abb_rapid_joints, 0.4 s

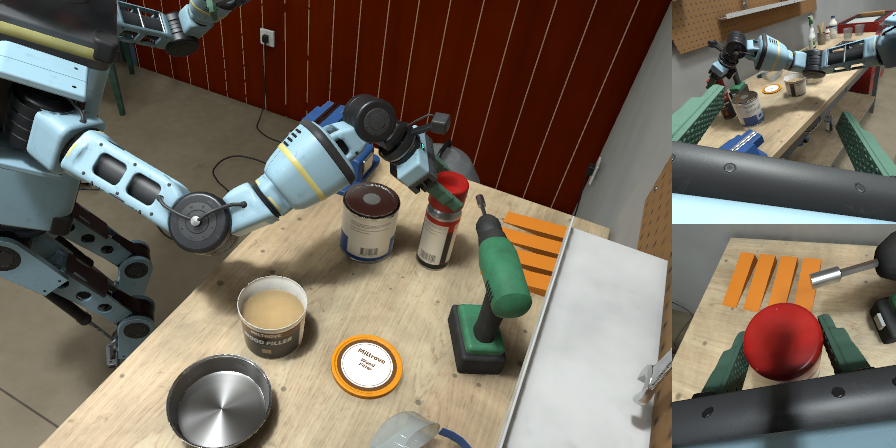R joints 87 45 -32 76 -146 76 30, 714 -487 1074, 73 -24 -64, -34 -94 -2, 64. L joints 78 30 -24 114 -66 64 -50, 435 49 1221, -7 -100 -7, -91 9 -40, 110. Torso joints 427. Camera 275 -1130 1658, 25 70 -67, 96 -29 5
T_ROB_R: MoveAbsJ [87.3,44.5,-31.7,76.4,-146.1,75.8,29.8], vmax, fine, tool0;
T_ROB_R: g_MoveTo 64.5;
T_ROB_L: MoveAbsJ [77.6,29.9,-24.0,114.0,-66.3,63.8,-50.1], vmax, fine, tool0;
T_ROB_L: g_MoveTo 110.0;
Set_torso [426.9];

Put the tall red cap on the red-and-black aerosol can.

T_ROB_R: MoveAbsJ [85.2,44.6,-31.8,76.8,-146.6,73.9,30.8], vmax, fine, tool0;
T_ROB_R: g_MoveTo 79.8;
